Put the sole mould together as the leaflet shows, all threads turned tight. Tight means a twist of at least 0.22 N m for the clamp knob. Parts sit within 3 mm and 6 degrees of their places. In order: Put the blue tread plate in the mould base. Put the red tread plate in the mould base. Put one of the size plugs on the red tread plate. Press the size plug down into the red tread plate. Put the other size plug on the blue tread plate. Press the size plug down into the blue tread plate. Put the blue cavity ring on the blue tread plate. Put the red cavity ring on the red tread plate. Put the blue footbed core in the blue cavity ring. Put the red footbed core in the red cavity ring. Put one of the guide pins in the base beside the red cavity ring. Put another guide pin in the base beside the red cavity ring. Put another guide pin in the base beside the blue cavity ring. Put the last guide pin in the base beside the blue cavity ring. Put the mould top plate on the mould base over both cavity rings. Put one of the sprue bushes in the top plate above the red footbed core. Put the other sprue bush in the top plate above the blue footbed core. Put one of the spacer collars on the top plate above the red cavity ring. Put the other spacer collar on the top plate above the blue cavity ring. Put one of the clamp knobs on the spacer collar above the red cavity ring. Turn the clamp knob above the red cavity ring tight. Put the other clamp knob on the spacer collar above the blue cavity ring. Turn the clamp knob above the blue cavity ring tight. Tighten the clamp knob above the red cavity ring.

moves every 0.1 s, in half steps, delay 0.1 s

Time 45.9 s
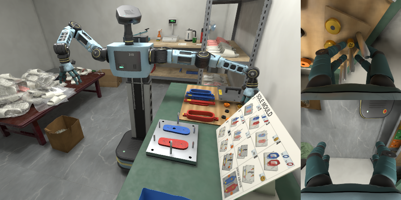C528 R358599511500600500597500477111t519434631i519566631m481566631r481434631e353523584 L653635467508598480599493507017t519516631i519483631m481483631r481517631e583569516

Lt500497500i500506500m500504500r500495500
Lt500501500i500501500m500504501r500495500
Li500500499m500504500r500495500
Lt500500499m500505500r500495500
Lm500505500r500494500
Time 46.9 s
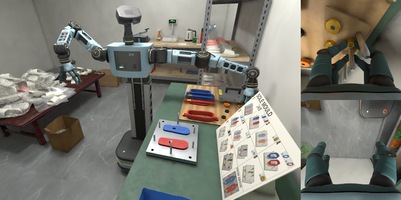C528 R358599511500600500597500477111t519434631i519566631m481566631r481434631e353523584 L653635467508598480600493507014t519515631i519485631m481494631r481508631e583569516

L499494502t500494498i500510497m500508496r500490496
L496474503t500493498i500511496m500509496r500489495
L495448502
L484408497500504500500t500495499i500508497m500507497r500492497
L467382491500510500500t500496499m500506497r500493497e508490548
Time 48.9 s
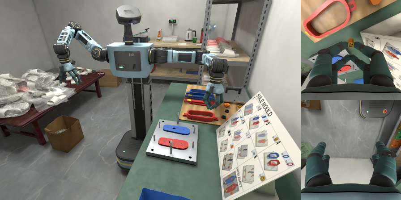C528 R358599511500600500597500477111t519434631i519566631m481566631r481434631e353523584 L576613437493599486571495430010t519513630i519487631m481493630r481504630e584567520

L345498415498552504500
L349498413497552505500
L351500409497552505500
L351500407496552505500e422478381
L352502405496552505500
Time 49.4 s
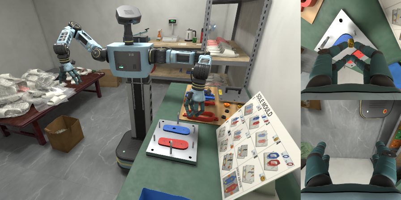C528 R358599511500600500597500477111t519434631i519566631m481566631r481434631e353523584 L546613419487599489543496410010t519513630i519487631m481493630r481504630e576564499

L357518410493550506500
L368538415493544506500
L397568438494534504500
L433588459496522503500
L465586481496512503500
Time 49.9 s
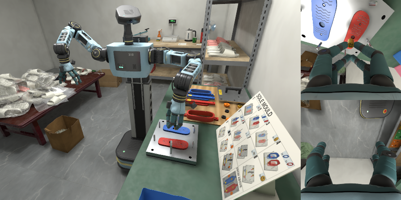C528 R358600511500600500597500477111t519434631i519566631m481566631r481434631e353523584 L520618402481598492513494401010t519513630i519487631m481493630r481504630e558563478

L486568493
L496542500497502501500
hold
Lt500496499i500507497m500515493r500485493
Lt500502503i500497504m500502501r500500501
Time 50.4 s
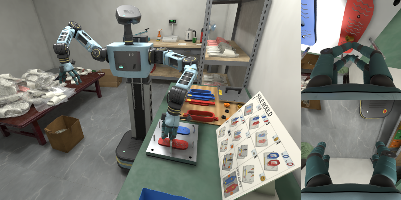C528 R358599511500600500597500477111t519434631i519566631m481566631r481434631e353523584 L515630399480598492507493400000t519508628i519496627m481493630r481504630e553567475

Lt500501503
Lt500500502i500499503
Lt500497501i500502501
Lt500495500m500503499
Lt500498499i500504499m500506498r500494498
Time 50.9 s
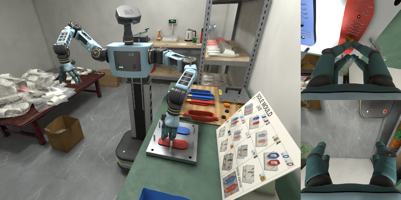C528 R358599511500600500597500477111t519434631i519566631m481566631r481434631e353523584 L515631399480598492507493401000t519509631i519493631m481493632r481507632e553567475

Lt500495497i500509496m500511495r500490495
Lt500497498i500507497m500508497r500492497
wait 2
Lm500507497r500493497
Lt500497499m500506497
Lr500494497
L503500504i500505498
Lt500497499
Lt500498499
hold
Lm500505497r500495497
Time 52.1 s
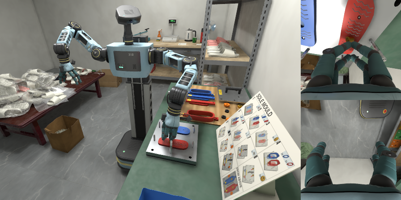C528 R358599511500600500597500477111t519434631i519566631m481566631r481434631e353523584 L515631399480598492507493401000t519508631i519495631m481494631r481506631e554567475

hold
L501498503498504499500t500498499i500504498
L503496504495516497500t500503500i500498499m500498499r500502499
L504492506491532496500t500509500i500489500m500489500r500511500
L505490509485554490500t500512500i500485500m500485500r500515500
L508488511479572488500
L510486511476586484500
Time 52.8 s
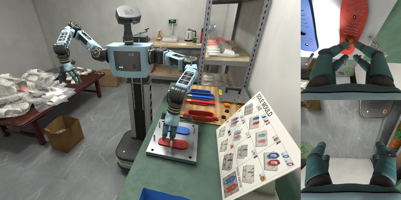C528 R358600511500600500597500477111t519434631i519566631m481566631r481434631e353523584 L516630400481598490488488401016t519517631i519485631m481484631r481516631e555567476

L512484512476592484500m500497500r500503500
L512484512475594482500
L512484512476594480500m500501500r500499500
L511486514476594480500
L511486514479596479500
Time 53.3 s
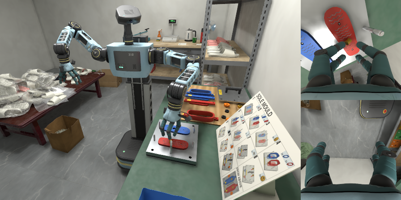C528 R358599511500600500597500477111t519434631i519566631m481566631r481434631e353523584 L518627402485598484431478430024t519520631i519480631m481479631r481521631e559567479

L511486514480596477500t500499500i500501500m500501500r500499500
L512484512481594475500
L512484512481594475500e515490514
L510484511483590476500
L510486511484584477500
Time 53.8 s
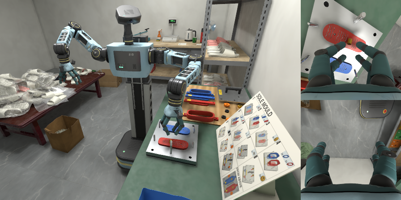C528 R358599511500600500597500477111t519434631i519566631m481566631r481434631e353523584 L520625404489597479401487490023t519519631i519481631m481480631r481520631e563566482

L508490511487570481500
L505492509490554484500
L504494506493536488500
L502496505496520494500
hold
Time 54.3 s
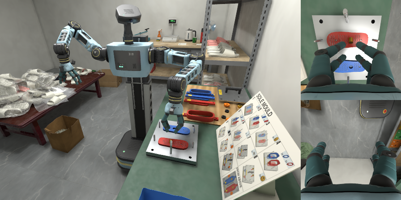C528 R358599511500600500597500477111t519434631i519566631m481566631r481434631e353522584 L522623405491597476405499531023t519519631i519481631m481480631r481520631e565565485

L501498503
hold
L501498503500500500500
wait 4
L499512502
L499528502
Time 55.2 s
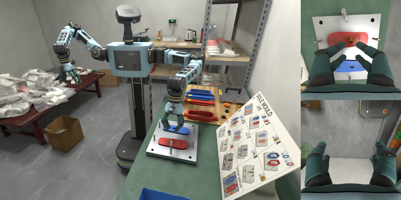C528 R358599511500600500597500477111t519434631i519566631m481566631r481434631e353522584 L522623406491597476406500533023t519519631i519481631m481480631r481520631e565565485

L499542502
L499548502
L499552502500498500500
L499552502
L501546503
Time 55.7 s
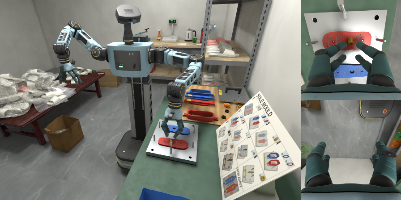C528 R358599511500600500597500477111t519434631i519566631m481566631r481434631e353522584 L522631405492597476406500533023t519519631i519481631m481480631r481520631e565567484

L501536503
L501522503
hold
hold
hold
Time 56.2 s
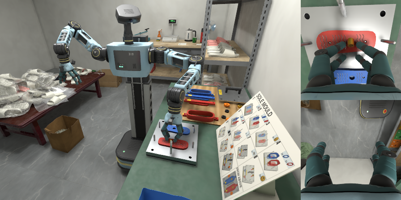C528 R358599511500600500597500477111t519434631i519566631m481566631r481434631e353522584 L522637405492597476405500532022t519519631i519481631m481480631r481520631e564569484

Lt500496500i500505500m500505500r500495500
hold
Lt500496500m500505500
L501502503500500500500t500496500i500505500m500505500r500495500
Lt500496500i500505500m500505500r500495500
Lt499500500m500505500
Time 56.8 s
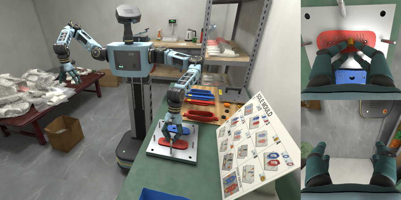C528 R358599511500600500597500477111t519434631i519566631m481566631r481434631e353522584 L522637405492597475405500532014t519515631i519485631m481486631r481515631e564569484

Lt500501500i500500499m500505500r500495500
L499502502m500505500r500495500
Li500499500m500505500r500495500
Lm500505500r500495500
Lt500498499i500504499m500503498r500497498
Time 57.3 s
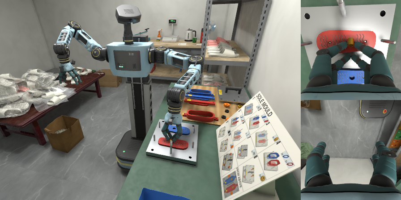C528 R358600511500600500597500477111t519434631i519566631m481566631r481434631e353522584 L522637406492597475405500532014t519515631i519485631m481492631r481508631e564569484

Lt500494497i500510496m500509495r500492495
Lt500490496i500516493m500514492r500486492
Lt500490496m500514492
L499490502501496503500t500491497
L500474500502488505500
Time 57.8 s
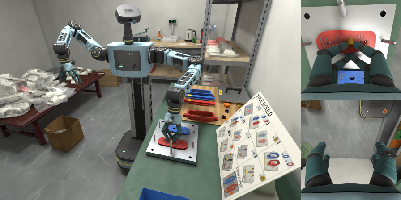C528 R358599511500600500597500477111t519434631i519566631m481566631r481434631e353522584 L522637405492597475405500532010t519513630i519486630m481495630r481506630e564569484

L499460497507472514500
L498456495510454525500
L496464494517436535500
L494474493521426539500
L495486491525420541500e494496493
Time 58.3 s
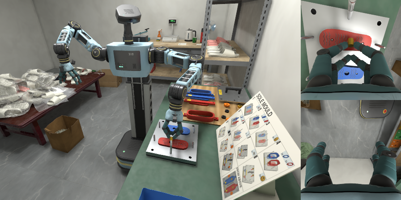C528 R358599511500600500597500477111t519434631i519566631m481566631r481434631e353522584 L521631405486597478401488512010t519513630i519486630m481495630r481506630e565568484

L494492490528420540500
L494496490531420537500
L493496492534420536500
L494498493536422535500
L495500491536422535500
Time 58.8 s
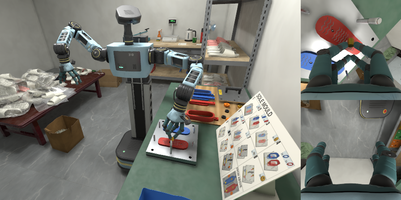C528 R358599511500600500597500477111t519434631i519566631m481566631r481434631e353523584 L520630403471594485417467456010t519513630i519486630m481495630r481506630e563568482

L495500491539422534500
L495500491543422531500
L495498491545424530500
L494498493548426529500
L494500493547432527500
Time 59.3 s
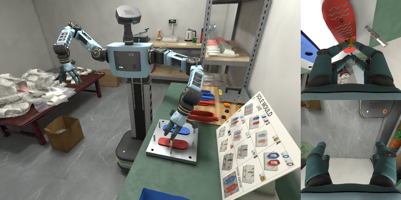C528 R358599511500600500597500477111t519434631i519566631m481566631r481434631e353523584 L518630401456589491461471412010t519513630i519486630m481495630r481506630e560570480

L494500493543440525500
L495500496535454519500
L497498496527466513500
L498498499516478508500
L499498502509488504500
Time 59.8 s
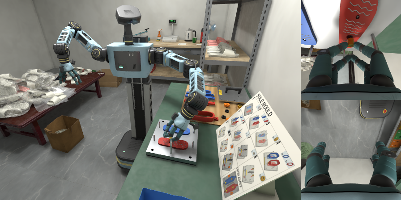C528 R358599511500600500597500477111t519434631i519566631m481566631r481434631e353523584 L517630399445583496501495400010t519513630i519486630m481495630r481506630e556572477

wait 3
L499498502
hold
hold
L499500502
L501502503499500502500
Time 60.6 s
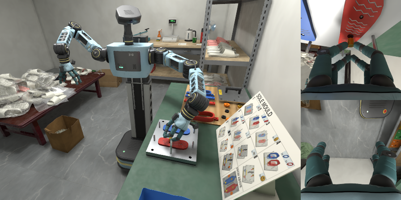C528 R358599511500600500597500477111t519434631i519566631m481566631r481434631e353523584 L517630399443582496506500400010t519513630i519486630m481495630r481506630e556572477

L500506504
L500508504
L500508504499500502500
L499510502
L499510502
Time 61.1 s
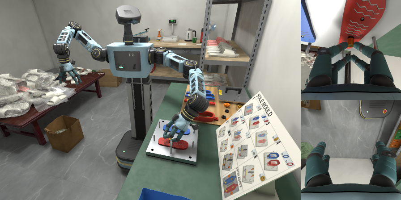C528 R358599511500600500597500477111t519434631i519566631m481566631r481434631e353523584 L517631399442582496506499400010t519513630i519486630m481495630r481506630e556573477

L499512502
L501512503
L501512503
L499498502
hold
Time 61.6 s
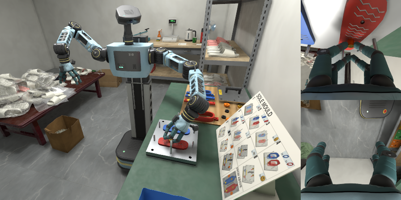C528 R358599511500600500597500477111t519434631i519566631m481566631r481434631e353523584 L517633399442581495507499400010t519513630i519487630m481495630r481506630e555574477

hold
hold
hold
hold
L498496504t500494498i500509497m500509496r500491496
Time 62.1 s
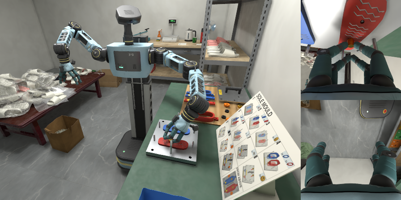C528 R358599511500600500597500477111t519434631i519566631m481566631r481434631e353523584 L517632399442581496506499400010t519513630i519487630m481495630r481506630e555574477

Lt500499499i500502499m500502499r500498499
L501494503t500502500i500498500m500498500r500502500
L501494503t500504500i500497500m500497500r500504500
L501486503t500506500i500495500m500492500r500508500
L499480502t500506501i500494501m500489501r500510501
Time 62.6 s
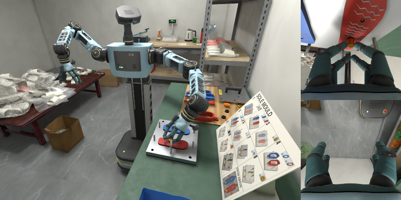C528 R358599511500600500597500477111t519434631i519566631m481566631r481434631e353523584 L517632399442581496506499400016t519516630i519484630m481492630r481509630e556574477

L499482502t500502501i500497501r500509501
Lm500493501
Lt500499500
Lr500502500
L501498503
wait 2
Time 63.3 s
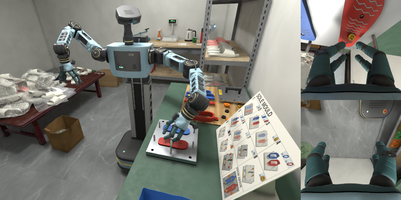C528 R358599511500600500597500477111t519434631i519566631m481566631r481434631e353523584 L517629399442581496506499400022t519519631i519480631m481481631r481519631e556573477

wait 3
L504490502495504491500
L508484502494510480500
L514480498491520463500
L520482496489528448500
L522486495490536438500
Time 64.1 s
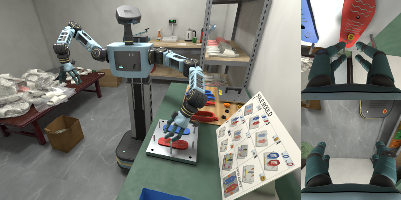C528 R358599511500600500597500477111t519434631i519566631m481566631r481434631e353523584 L519628399452588496500496400022t519519631i519480631m481481631r481519631e556571477

L524490496492538434500
L524492496494536437500
L521494497497532445500
L517496497500526458500
L512498499500518471500
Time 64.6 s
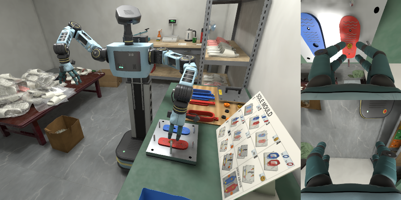C528 R358600511500600500597500477111t519434631i519566631m481566631r481434631e353523584 L524626398490599499474497403022t519519631i519480631m481481631r481519631e550565473

L507498499500510482500
hold
hold
hold
hold
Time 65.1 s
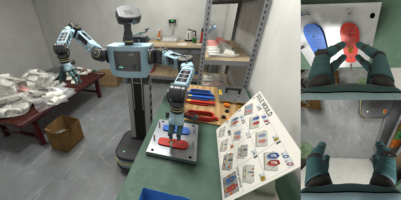C528 R358599511500600500597500477111t519434631i519566631m481566631r481434631e353523584 L525626398500600499468500405022t519519631i519480631m481481631r481519631e547564471

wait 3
L500512504500496500500
L500526504500494500500
L500540504500494500500
L500544504
L501542503
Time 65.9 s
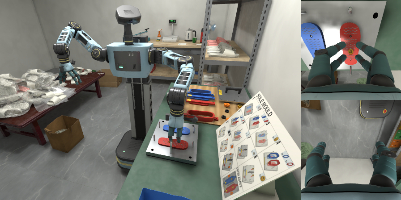C528 R358599511500600500597500477111t519434631i519566631m481566631r481434631e353523584 L525631398500600500471500404022t519519631i519480631m481481631r481519631e547565471

L501534503499498502500
L501520503
hold
L501502503500500500500
hold
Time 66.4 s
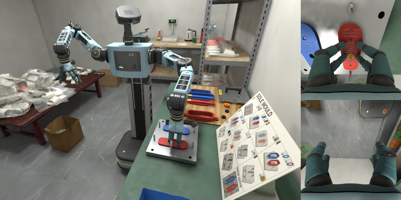C528 R358599511500600500597500477111t519434631i519566631m481566631r481434631e353523584 L525636398500600499472499404022t519519631i519480631m481481631r481519631e546568471

L499500502m500499500
hold
Lt500496500i500505500m500505500r500495500
Lm500505500
Lt500496500i500505500
Lt500496500i500505500m500505500r500495500
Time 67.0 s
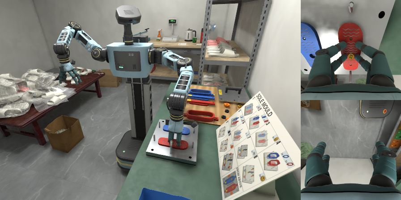C528 R358599511500600500597500477111t519434631i519566631m481566631r481434631e353523584 L525636398500600500471500404017t519516631i519483631m481484631r481516631e546568471

Lt500496500i500505500m500505500r500495500
Lt500496500i500505500m500501500r500499500
Lt500496500i500505500m500500499r500500499
Lt500496500i500505500m500500499
Lt500496500i500505500
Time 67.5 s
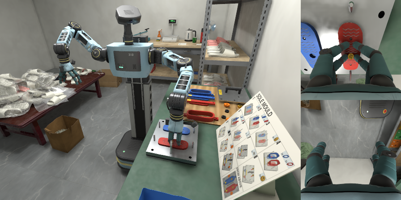C528 R358600511500600500597500477111t519434631i519566631m481566631r481434631e353523584 L525636398500600500471500404005t519511631i519490631m481485631r481515632e546568471

Lt500496500i500505500
Li500502500
Lt500498498i500505497m500506498r500495498
L501492503496504498500t500498498i500504497m500505498
L499476502492510498500i500504498r500495499
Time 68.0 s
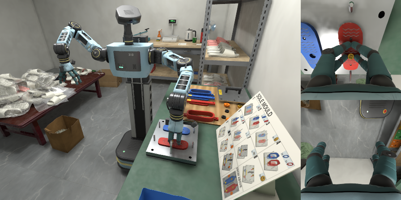C528 R358600511500600500597500477111t519434631i519566631m481566631r481434631e353523584 L525636398500600500472500404000t519507631i519494631m481485631r481515631e546568471

L496462503482522491500
L493460506469536485500m500504499
L489468508460550477500
L487478509455558470500
L486486507453562464500e544480532
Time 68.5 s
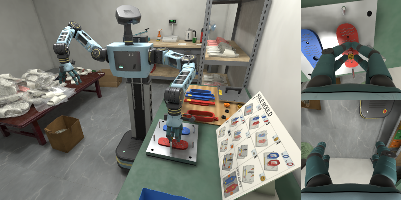C528 R358599511500600500597500477111t519434631i519566631m481566631r481434631e353523584 L525631398506599486456490411000t519507630i519494631m481486631r481514631e553564475

L486494507453562460500e537486529
L486500507455560454500e527494522
L485502508457556451500
L486500507461550451500
L487500505466544455500
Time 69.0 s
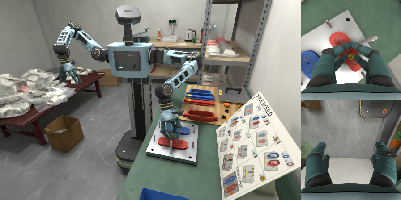C528 R358600511500600500597500477111t519434631i519566631m481566631r481434631e353523584 L522629398520585451420484442000t519507630i519494631m481486631r481514631e561562481

L489500504474534461500
L494500504481524471500
L496500503487514481500
hold
L499498502
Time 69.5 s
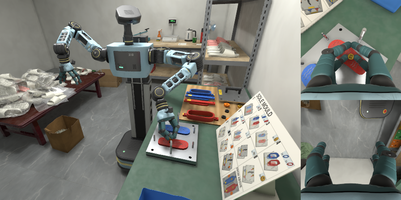C528 R358600511500600500597500477111t519434631i519566631m481566631r481434631e353523584 L520629398526569432407498463000t519507630i519494631m481486631r481514631e561563481

hold
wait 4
L501500503
L501504503502500501500
L501508503
L501510503
